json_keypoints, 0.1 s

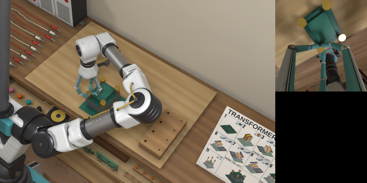R 425 -110 920, 0 -1 -100, -87 -49 1, 15, tips 0 -14 196, 10 -1 196, -8 16 197. Base. Camera -334 -824 2343, 51 31 -80, 60 -80 6
{"arm": {"points": [425.1, -109.4, 1039.9, 440.0, -101.4, 919.8, 409.5, -118.7, 920.0], "thumb": [0.0, -14.0, 196.0], "index": [10.1, -1.1, 196.0], "middle": [-8.1, 15.6, 197.0]}, "base": [0.0, 0.0, 0.000]}

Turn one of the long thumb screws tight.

{"arm": {"points": [424.6, -109.8, 1039.8, 452.8, -94.2, 919.7, 396.1, -126.6, 919.9], "thumb": [1.0, 14.8, 184.4], "index": [-33.6, 5.9, 176.3], "middle": [17.0, -34.4, 171.0]}, "base": [0.1, -0.1, 0.000]}
